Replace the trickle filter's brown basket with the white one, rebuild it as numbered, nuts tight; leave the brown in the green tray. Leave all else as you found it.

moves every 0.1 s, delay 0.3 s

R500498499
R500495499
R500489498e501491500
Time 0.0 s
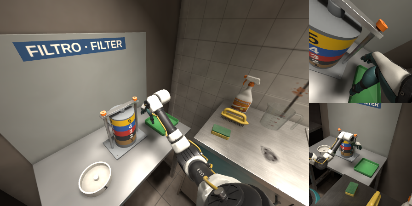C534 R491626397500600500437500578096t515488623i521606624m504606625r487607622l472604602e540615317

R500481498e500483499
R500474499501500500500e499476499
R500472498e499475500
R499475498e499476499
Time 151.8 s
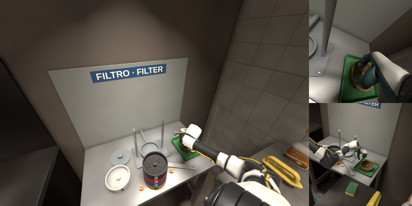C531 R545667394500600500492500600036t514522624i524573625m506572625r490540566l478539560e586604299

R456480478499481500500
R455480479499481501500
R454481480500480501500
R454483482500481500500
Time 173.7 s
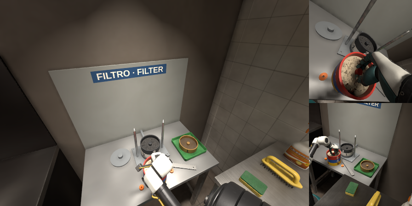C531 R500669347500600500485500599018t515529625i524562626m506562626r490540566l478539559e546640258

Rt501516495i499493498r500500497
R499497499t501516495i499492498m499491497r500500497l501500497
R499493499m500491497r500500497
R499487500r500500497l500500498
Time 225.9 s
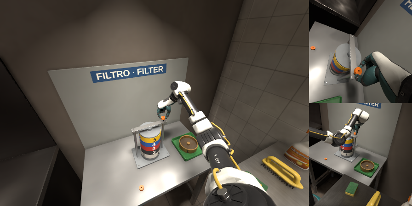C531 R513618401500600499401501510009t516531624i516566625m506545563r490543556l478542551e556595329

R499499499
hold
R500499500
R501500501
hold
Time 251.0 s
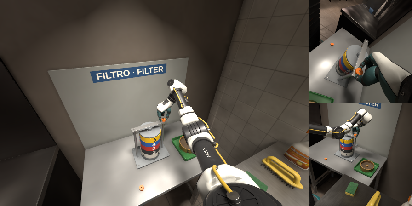C531 R514623401499600500406499466009t515530624i515563626m506544569r490540560l479539555e541589335

R501498498500531500500m500500497r499501498l500501498
R501498499500532500500
R500497499501532500500t513537483m500501498r500501499l500501499
R501497500501532500500
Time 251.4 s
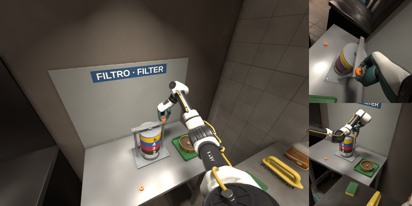C531 R514623401500600500400500493009t510530624i516563626m506544565r491541558l479540552e554595330

R501497501501532500500t519537483r500502499
R502497501501528499500
R501498499500489500500t524537483
Rt527537482i505465480
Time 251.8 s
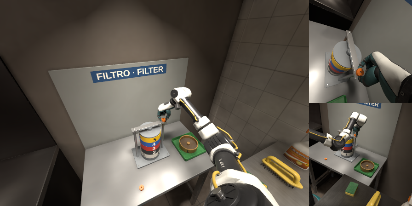C531 R514623401499600499407500538007t502531623i518561626m506545563r490541556l478541551e567597323

hold
Rt525539481i505465481
hold
R500498498500500500500t526540480i506465481
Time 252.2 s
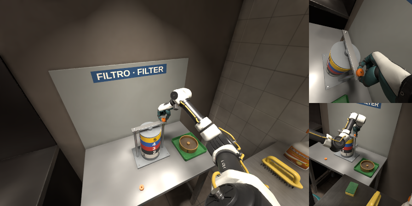C531 R513623400498600499406499533008t503530623i518560625m506545563r490543556l478541551e565597324

hold
hold
hold
R500498498500500500500
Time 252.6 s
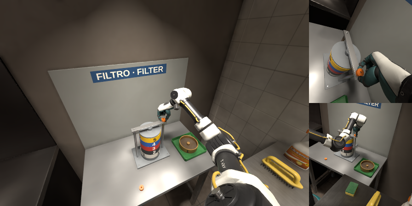C531 R513623400498600499405499532008t504530623i517561625m506545563r490543556l478541551e565597324

hold
hold
hold
R500498497501502499500t518530489i504474489
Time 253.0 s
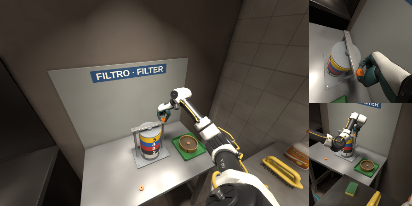C531 R513623400498600499405499531009t506529623i516561626m506545563r490543556l478541551e564597324

R500498497502502497500t506509499i501492498
Rt500499500i500501500
Rt500497500i500503500
Rt502495500i500505500m500500501
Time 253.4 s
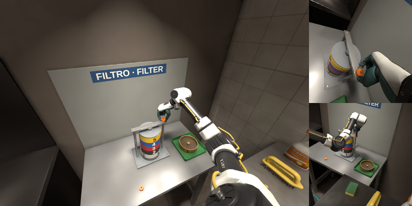C531 R513623400499600500405499532010t506529624i516562626m506545563r490543556l478541551e564597323

Rt506490500i499511499m500501503r500497503l501498503
R500499499500501500500t507493500i499512499m500498507r500498506l500498505
Rt506498500i499508499m500498508r500499504
R499498499t504500500i499503500m500499507r500500503
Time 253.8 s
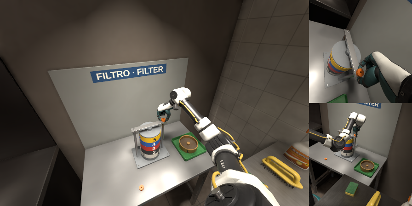C531 R513623400501600500405501532017t507524624i516566626m506545563r490543556l478541551e565597324

R499492499i499499500m500500504r500500502l501500502
R499486498500500501500
R498485494500499501500i500499500m500500501r500500502l501500502
R495488488500497500500r500500502l500500502
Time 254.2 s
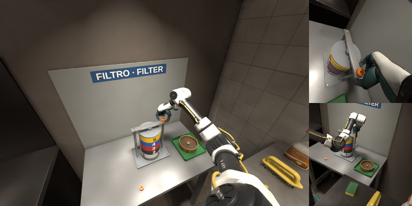C531 R513623400501600500406501533025t514519624i515576625m506544573r490540562l478539556e564597324

R489494476500494500500r500500502
R484500464500492500500r500500502l500500501
R481506456500490500500
R478511452500488500500
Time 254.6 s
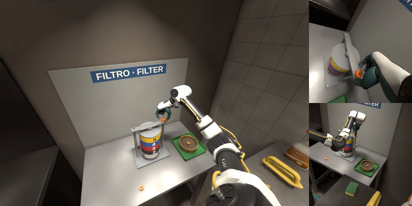C531 R512618397500600500405500530025t514519624i515575625m506544574r490540564l479539559e568595323

R477516451500487500500
R477521453499488501500
R479527457499488501500
R480532460500488500500
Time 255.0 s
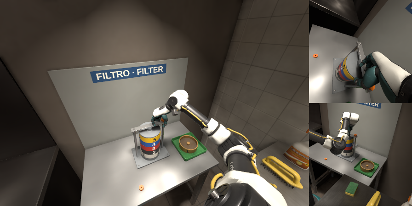C531 R503622379501600501401500515025t514519624i515575625m506544574r490540566l479539559e577594317

R481536463500489500500
R482539467500490500500
R483543470500491500500
R484545472500491500500
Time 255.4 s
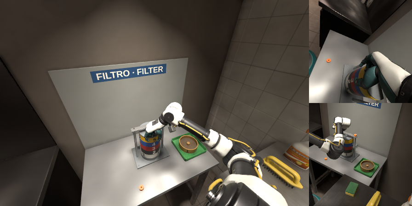C531 R495635361500600501400500497025t514519624i515575625m506544574r490540566l479539559e575606310

R485545474500490500500
R485546473500489499500
R485546474500489499500
R485546474500489500500
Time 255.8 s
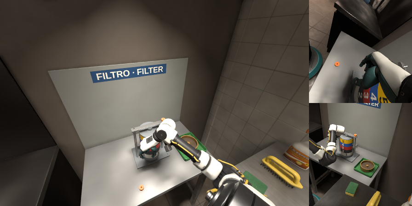C531 R488654349500600500401500483025t514519624i515575625m506544574r490540566l479539559e563624297

R487544476500490500500
R488540479500491500500
R491531485500494500500
R495521491500497500500
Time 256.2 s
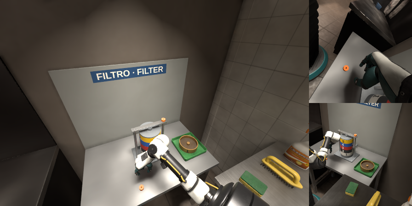C531 R482674338500600500405500468025t514519624i515575625m506544574r490540566l479539559e549636284

R498510496
hold
hold
hold
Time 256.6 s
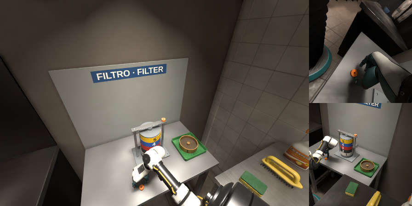C531 R479687332500600500408500460025t514519624i515575625m506544574r490540566l479539559e543638279

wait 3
R500499500
hold
hold
R499499500
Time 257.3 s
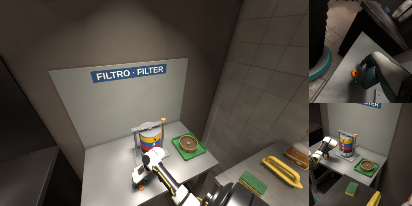C531 R479687332500600500408500461025t514519624i515575625m506544574r490540566l479539559e543638279

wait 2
R500503499
R502509499
R502512499
R501511499500499500500t500503500i500497500
